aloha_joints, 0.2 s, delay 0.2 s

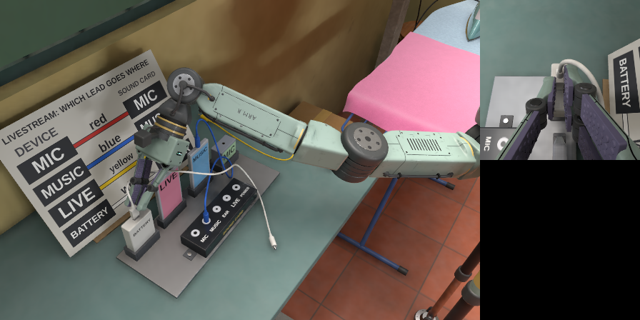R joints -57 101 78 38 136 92 -69, 752 591 145, -4 70 -71, 100 7 0, 8. Torso joints 575. Base. Camera 264 913 810, 42 -57 -71, -80 -60 1
[-0.999, 1.764, 1.358, 0.669, 2.369, 1.600, -1.197, 0.07, 0.575, 0.000, 0.000, 0.000]

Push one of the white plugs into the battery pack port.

[-1.009, 1.743, 1.362, 0.689, 2.367, 1.594, -1.212, 0.00, 0.574, 0.000, 0.000, 0.000]
